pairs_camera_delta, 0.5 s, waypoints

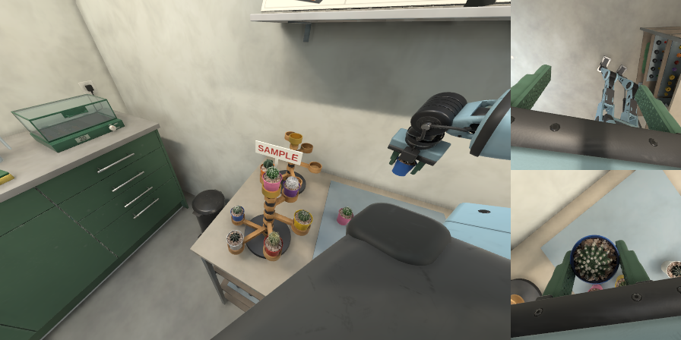R 473 -15 543, 33 53 79, 62 51 -60, 51. L -472 180 51, 0 76 64, 68 -47 56, 110. Base. Head -32 40. Camera 591, 0 -77 -64

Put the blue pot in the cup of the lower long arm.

R: position x=-118 y=-58 z=-40 rotation rx=-0.1 ry=-15.6 rz=-13.1 grip=-13 | L: position x=+0 y=+0 z=+0 | base forward=+0 left=+0 turn_left=+0.0
